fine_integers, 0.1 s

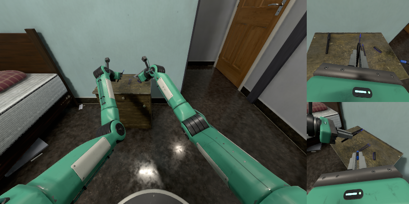R 867 130 613, 57 70 -44, 82 -55 17, 8. L 924 270 588, 84 -21 -49, -26 -97 -2, 10. Camera 140 1 985, 76 1 -65, 1 -100 0
86658,12985,61344,-20549,-12314,-14037,790,92379,26956,58766,25991,-3560,15199,962

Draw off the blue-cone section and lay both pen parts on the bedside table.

87285,13593,59405,-21450,-10729,-14122,573,93404,27973,57330,27443,-1953,13977,578
